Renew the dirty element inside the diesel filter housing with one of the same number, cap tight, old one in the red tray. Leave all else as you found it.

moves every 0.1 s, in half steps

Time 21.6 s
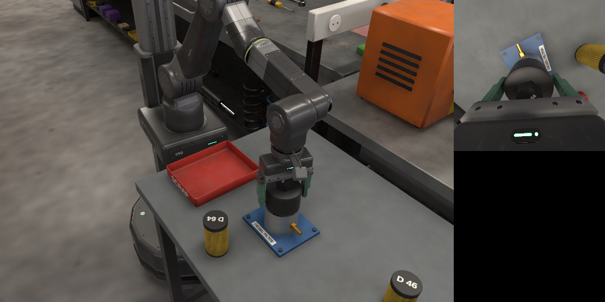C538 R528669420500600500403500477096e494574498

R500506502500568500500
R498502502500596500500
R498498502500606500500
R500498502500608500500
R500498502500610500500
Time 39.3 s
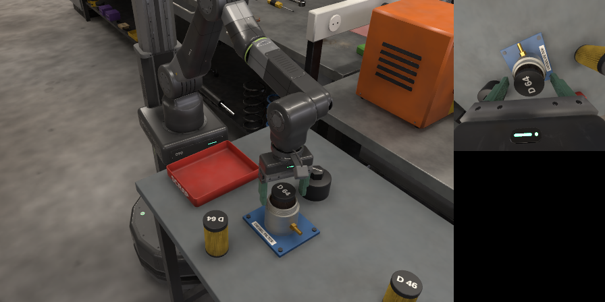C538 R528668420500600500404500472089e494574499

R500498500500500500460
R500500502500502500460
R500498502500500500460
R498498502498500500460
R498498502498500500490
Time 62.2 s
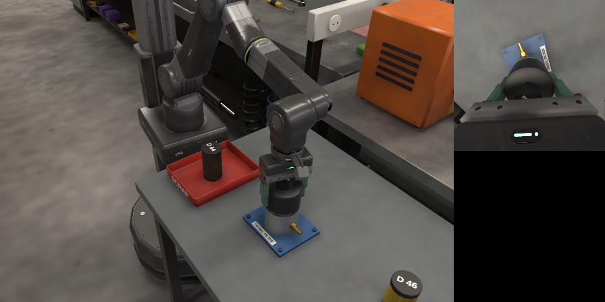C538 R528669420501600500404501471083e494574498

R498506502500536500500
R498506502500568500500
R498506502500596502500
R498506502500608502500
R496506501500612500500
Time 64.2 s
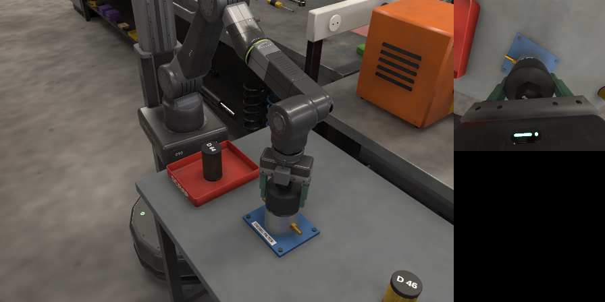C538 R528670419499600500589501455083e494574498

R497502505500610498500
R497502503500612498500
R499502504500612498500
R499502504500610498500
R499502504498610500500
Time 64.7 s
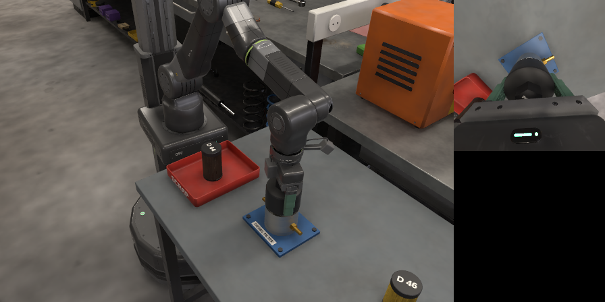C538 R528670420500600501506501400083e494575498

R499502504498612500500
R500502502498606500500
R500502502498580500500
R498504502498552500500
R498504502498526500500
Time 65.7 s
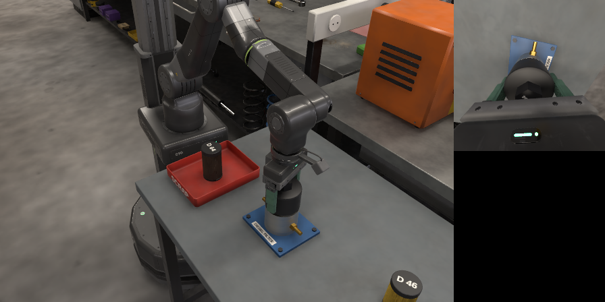C538 R528670420500600501436501423083e494575498

hold
hold
hold
R500496502498496500500
R500496502498482500500
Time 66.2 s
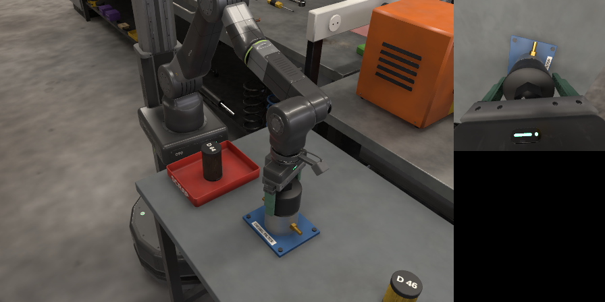C538 R528670420500600500438500421096e494574498

R500496502500464500500
R500496502500434500500
R500498502500406500500
R498498502500392500500
R498498502500390500500
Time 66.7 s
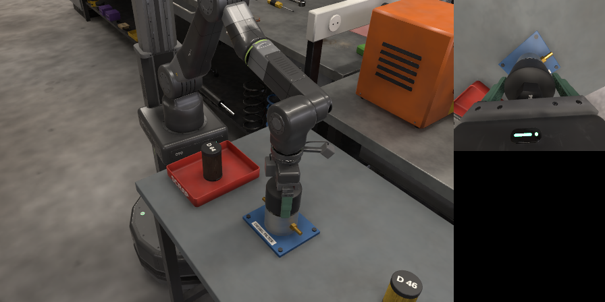C538 R528670420500600500511500401096e494574498

R500498502500390500500
R500498502500390500500
R500500502500392500500
R498500502500392500500
R498498502500390500500
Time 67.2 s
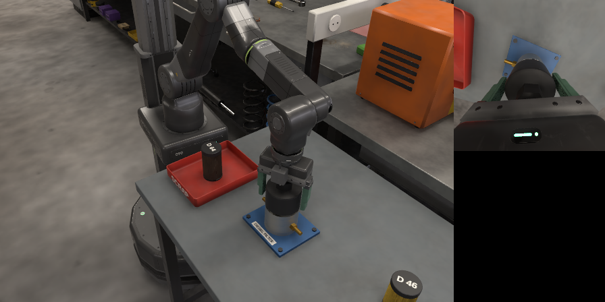C538 R528670420500600500591500460096e494574498

R498498500500390500500
R500498502500390500500
R500500502500390500500
R500498502500392500500
R498498502500392500500
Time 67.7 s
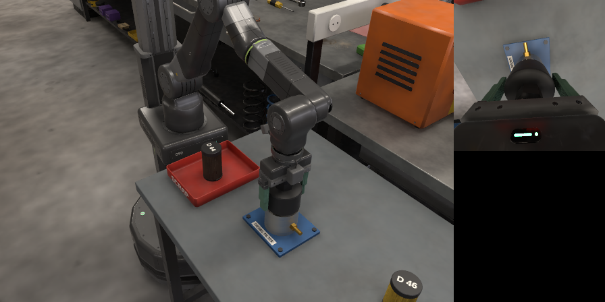C538 R528670420500600500581500559096e494574498

R498498502500390500500
R500498502500390500500
R500500502500390500500
R500500502500390500500
R498498500500392500500
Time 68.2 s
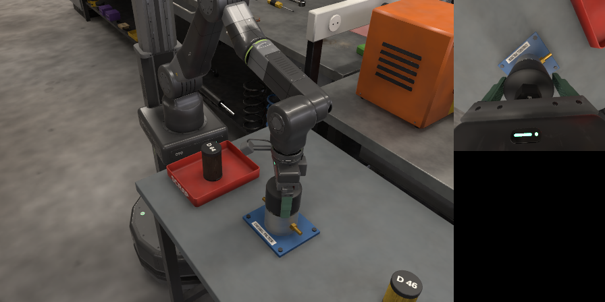C538 R528670420500600500490500599096e494574498

R498498500500392500500
R500498502500390500500
R500498502498390500500
R500498502498390500500
R498498502500390500500
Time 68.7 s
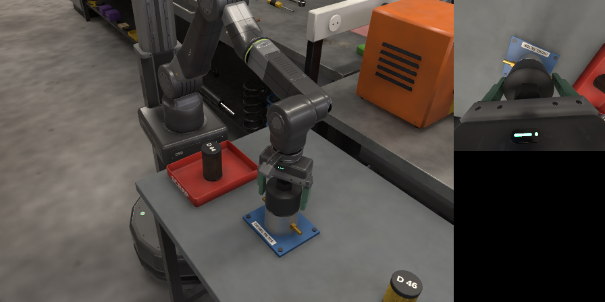C538 R528670420500600500409500541096e494574498

R500500502500392500500
R500500502500396500500
R500498502500420500500
R498498502500450500500
R498498502500476500500
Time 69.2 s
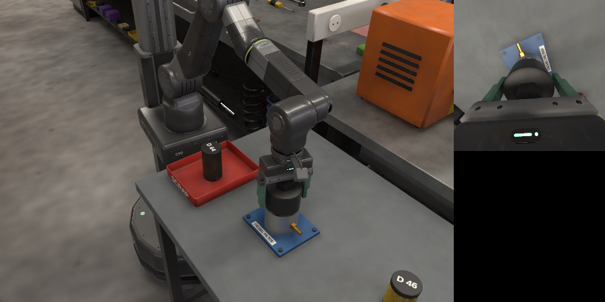C538 R528670420500600500405500470096e494574498

hold
hold
R500498502500500498460
R500498502500500498460
R498498502500500500460
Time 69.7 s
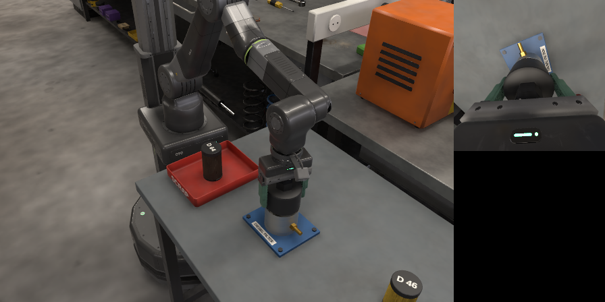C538 R528670420501600500405501468083e494574498

R498500502500500500460
R498500500500502502490
R498500500500502502490
R498500500500502500490
R498500500500516502500
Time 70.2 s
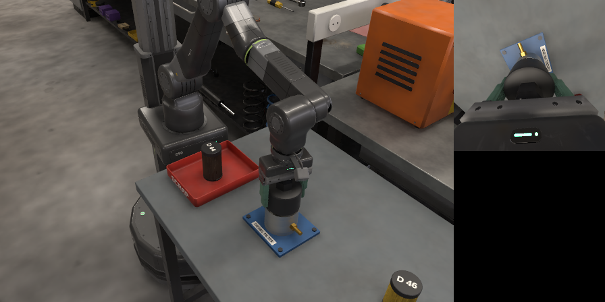C538 R528670420501600500404501471083e494574498

R498502500500536502500
R498502500500568502500
R498502500500596502500
R496502501500608502500
R496502501500610502500
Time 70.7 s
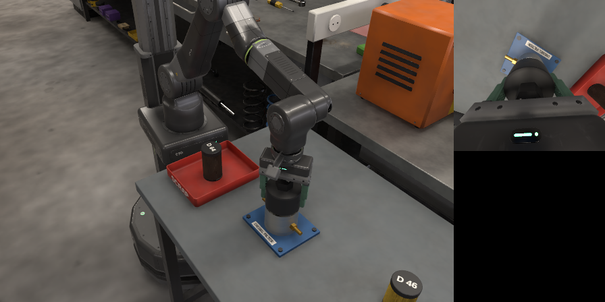C538 R528670420501600500411501546083e494574498

R496502501500612500500
R496500501502612500500
R496500501502610500500
R496500501502610500500
R495500503502612500500
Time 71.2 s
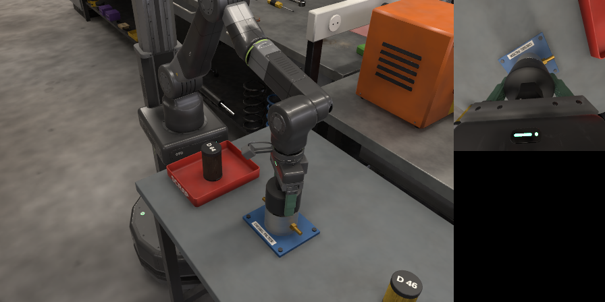C538 R529670420500600499495501600083e494574498

R493500503502612500500
R493500503502610500500
R495500503502610500500
R495500505502612500500
R495500505502612498500
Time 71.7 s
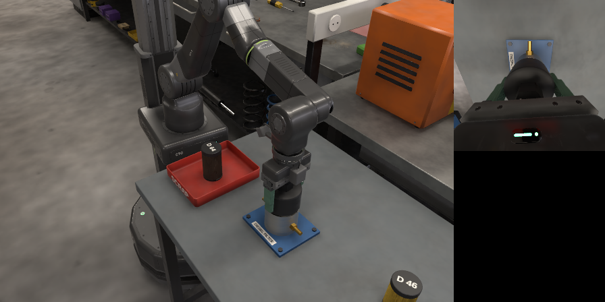C538 R528670419499600499584501554083e494575498

R495500505500612498500
R495498505500610498500
R497498505500610498500
R497498505500612498500
R497498505500612498500
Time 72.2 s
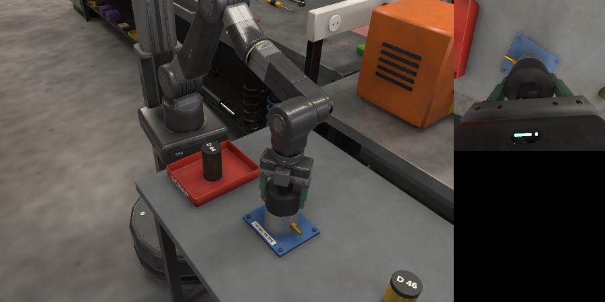C538 R528670419499600500589501455083e494575498

R497498505500610498500
R499498504500610498500
R499498504500612498500
R499498504498612500500
R499498504498610500500
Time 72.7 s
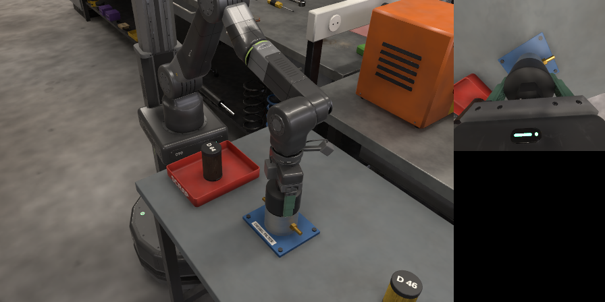C538 R528670420500600501505501400083e494575498

R499498504498610500500
R500498502498606500500
R500498502498580500500
R500500502498550500500
R500500502500526500500
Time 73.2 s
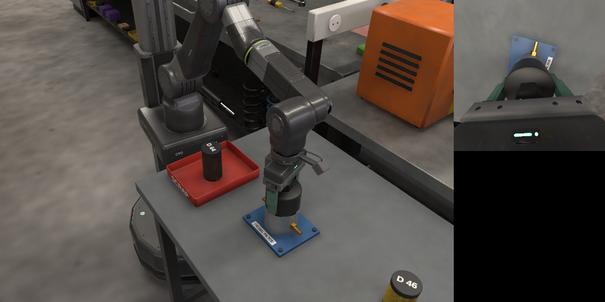C538 R528671420500600500437501422083e494575498

hold
hold
R498500502500500500513
hold
hold
hold
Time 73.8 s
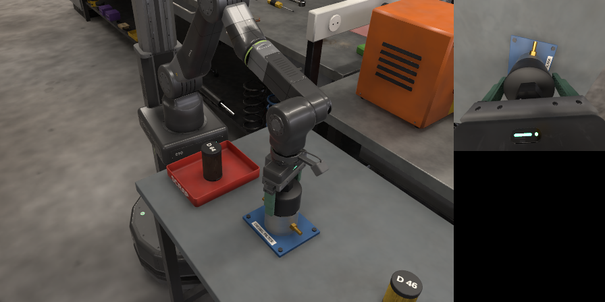C538 R528671420500600501436501423096e494575498

R500498502498496500500
R500498502498482500500
R500496502500464500500
R500498500500434500500
R498500502500406500500
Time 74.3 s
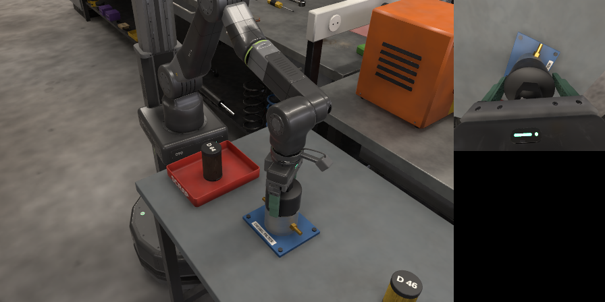C538 R528671420500600500461500408096e494574498

R498498502500392500500
R500498502500390500500
R500498502500390500500
R500498502500390500500
R498498502500390500500
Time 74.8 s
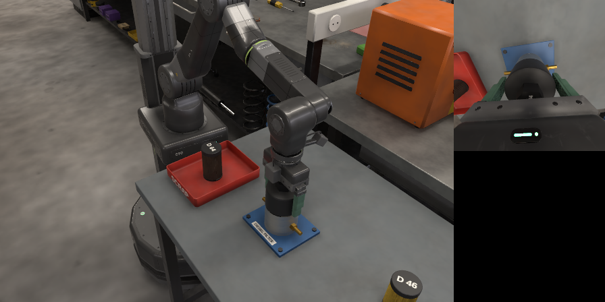C538 R528671420500600500559500420096e494575498

R498498502500392500500
R500498502500392500500
R500498500500390500500
R500500500500390500500
R498500502500390500500
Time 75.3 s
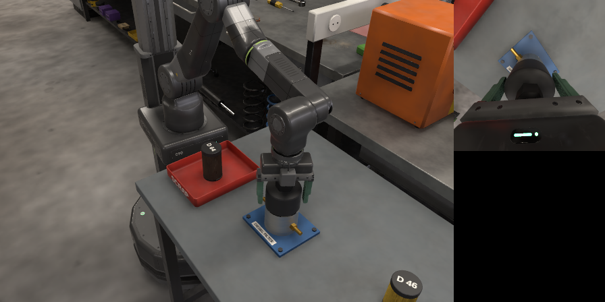C538 R528671420500600500599500511096e494575498

R498498502500390500500
R498498502500392500500
R500498502500392500500
R500498502500390500500
R500498502500390500500
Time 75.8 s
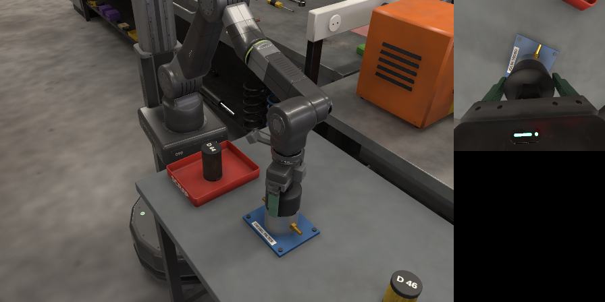C538 R528671420500600500541500591096e494575498

R498498502500390500500
R498498502500392500500
R500498502500392500500
R500500502500390500500
R500500502500390500500
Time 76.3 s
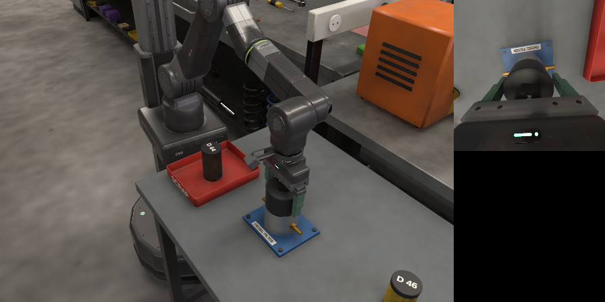C538 R528671420500600500442500581096e494575498

R498498502500390498500
R500498502500390498500
R500498500498392500500
R500498500498396500500
R498498502500420500500
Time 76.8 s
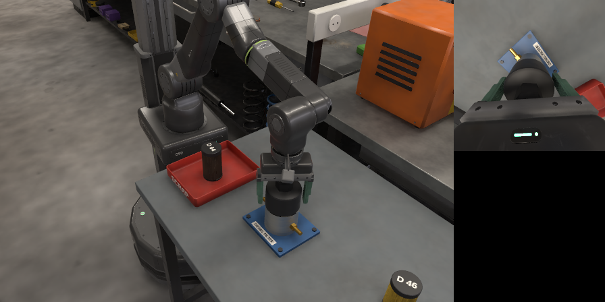C538 R528671420500600500400500492096e494574498

R498498502500450500500
R500500502500476500500
hold
hold
R498498502500500500460
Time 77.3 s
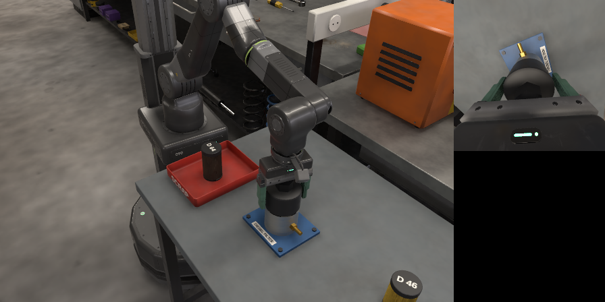C538 R528671420500600500405500469096e494575498

R498498502500500500460
R500498502500500500460
R498498502500500500460
R498498502500504500490
R498498502500518500490
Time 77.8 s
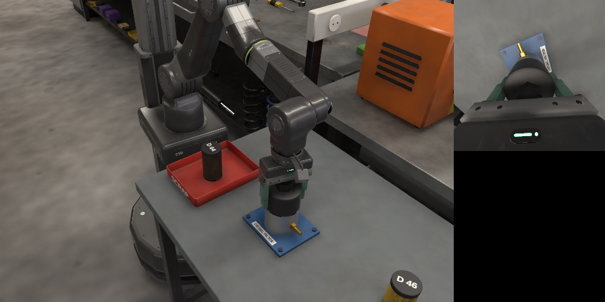C538 R528671420500600500404500471083e494575498

R498500502500536500490
R498500502500568500500
R498500502500596500500
R498500502500606500500
R496500501500608500500
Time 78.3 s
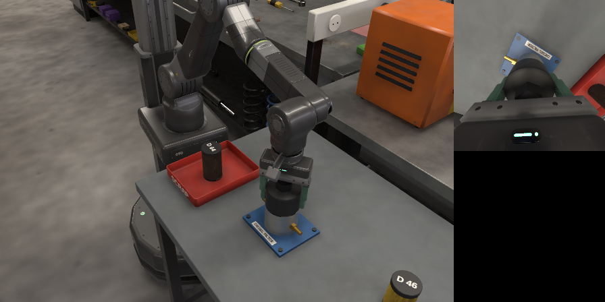C538 R528671420500600500411500546083e494575498

R496500501500610500500
R496500501500612500500
R496500501500610500500
R496500501500610500500
R495498503500610500500
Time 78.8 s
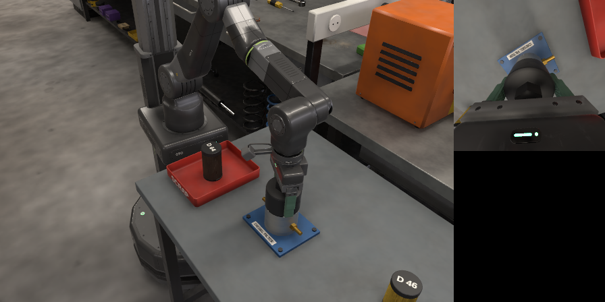C538 R528671420500600500496500600083e494575498

R495498503500610500500
R495498503500610500500
R495498503500610500500
R495498503500610500500
R495498505502610500500
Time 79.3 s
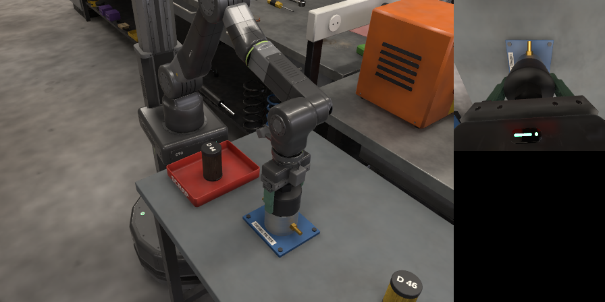C538 R528671419500600500584500554083e494575498

R495498505500610500500
R495498505500610500500
R497498505500610500500
R497498505500610500500
R497496505500610500500
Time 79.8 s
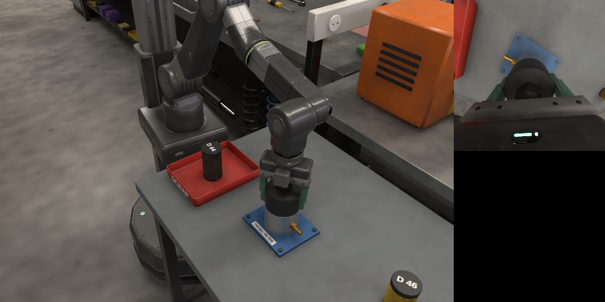C538 R528671419500600500589500454083e494575498

R497496505500610498500
R497496503500610498500
R499496504500610500500
R499496504500610500500
R499496504500610500500
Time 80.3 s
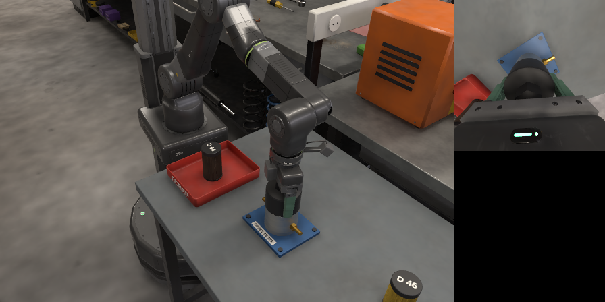C538 R528671420500600500505500400083e494575498

R499496504500610500500
R500496502500604500500
R500496502500580500500
R500498502500550500500
R498498502500524500500
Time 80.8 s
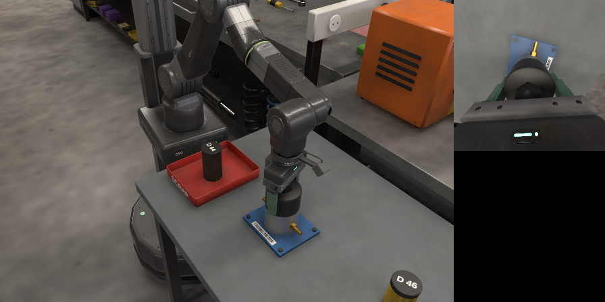C538 R528671420500600500437500422083e494575498

hold
hold
hold
hold
R500498502500500500513
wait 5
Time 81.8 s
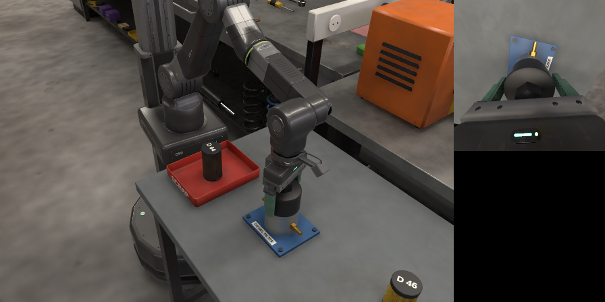C538 R528671420500600500436500423096e494575498

R498498502500492500500
R498498502500476500500
R498498502500450500500
R500498502500420500500
R500498502500402498500
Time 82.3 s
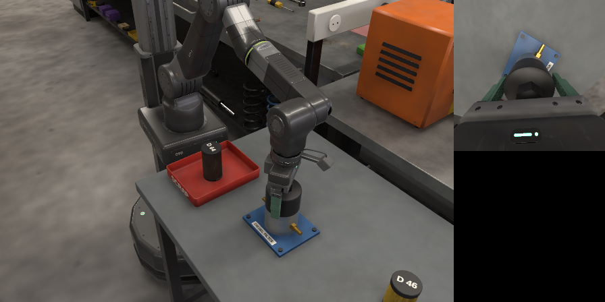C538 R528671420500600500469500405096e494575498

R500500502500398498500
R498498500498398500500
R498498502500398500500
R500498502500398500500
R500500502500396500500
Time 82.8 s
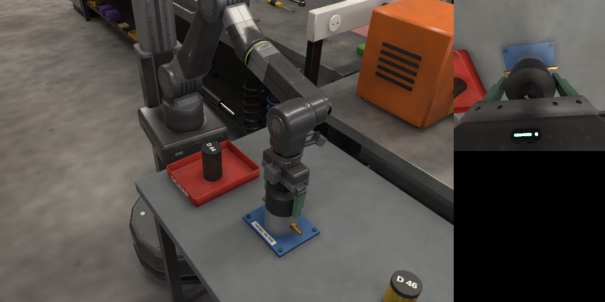C538 R528671420500600500561500421096e494575498

R500498502500410500500
R498498502500438500500
R498498502500466500500
R500498502500486500500
hold
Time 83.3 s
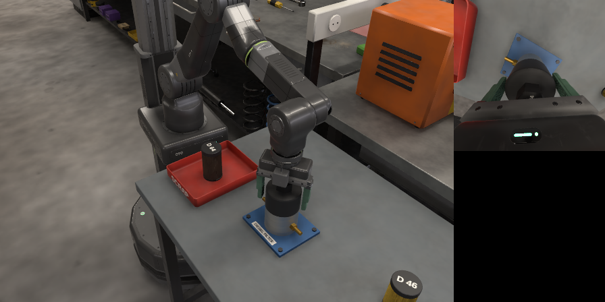C538 R528671420500600500592500462096e494575498

hold
R498500502500500500460
R498500502500500500460
R498498502500500500460
hold
hold
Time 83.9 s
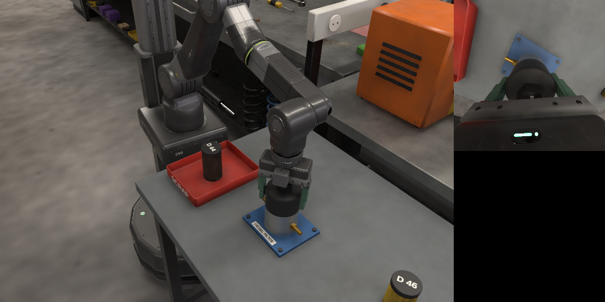C538 R528671420500600500592500462083e495575498

R498498502500502500460
R498498502500500500490
R498498502500500500490
R498498502500510500490
R496498501500526500500
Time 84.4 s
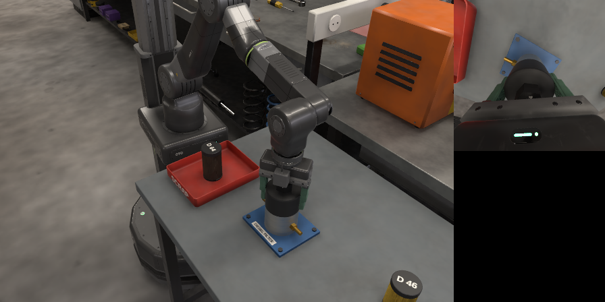C538 R528671420500600500591500459083e495575498

R496498501500550500500
R496498501500580500500
R496498501500602500500
R496498501500608500500
R495498503500608500500
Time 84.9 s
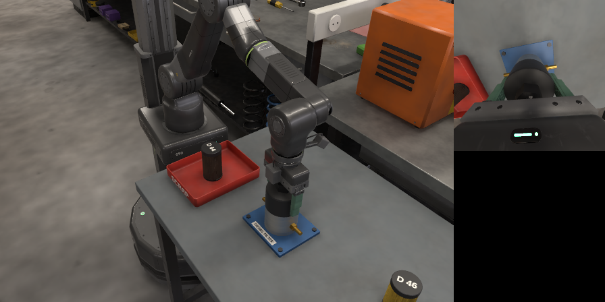C538 R528671420500600500538500408083e494575498

R495498503500608500500
R495498503500598500500
R495498503500580500500
R495498503500564500500
R495498503500552500500
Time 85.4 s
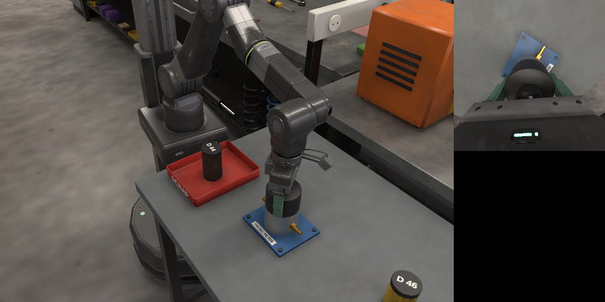C538 R528672420500600500459500409083e494575498

R495498503500542500500
R495498503500534500500
R498498502500530500500
hold
hold
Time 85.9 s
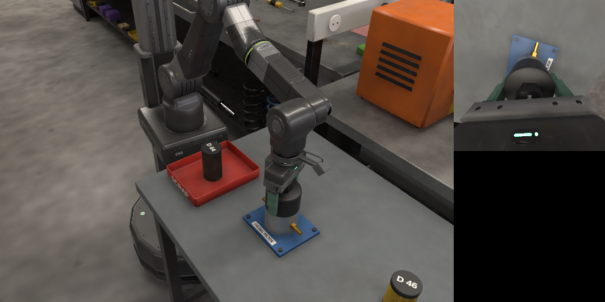C538 R528672420500600500441500419083e494575498

hold
R498498502500516500527
hold
hold
hold
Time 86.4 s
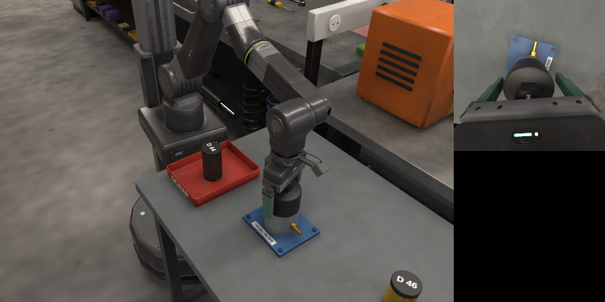C538 R528672420500600500438500422110e494575498

R500498502500506500500
hold
R500492502
R500482502
R500462502
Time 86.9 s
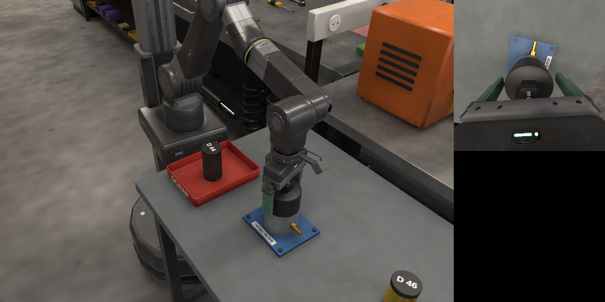C538 R528669420500600500436500423110e494574498

R500438502
R497416503
R496402507
R489402520
R479410538
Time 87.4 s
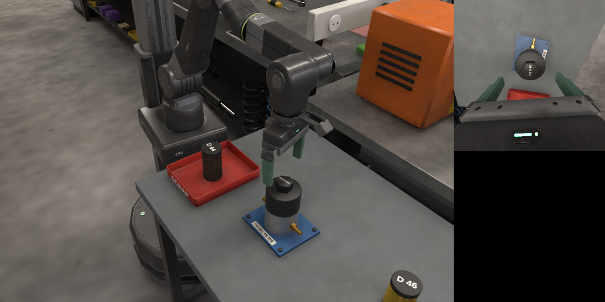C538 R526645423500600500436500423110e490568505

R470424553
R466438558
R473454549
R482470533
R490484518
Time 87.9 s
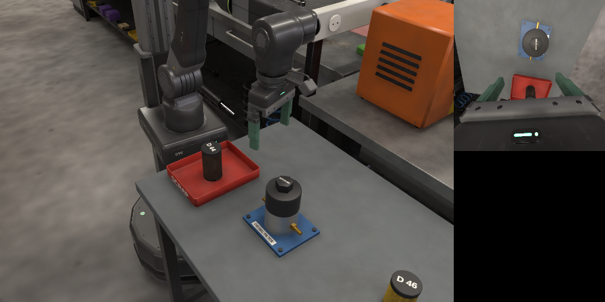C538 R520632435500600500436500423110e482560518

hold
hold
hold
hold
hold
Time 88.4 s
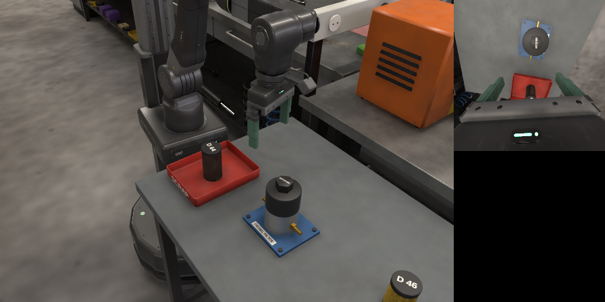C538 R520632435500600500436500423110e481559518

hold
hold
hold
hold
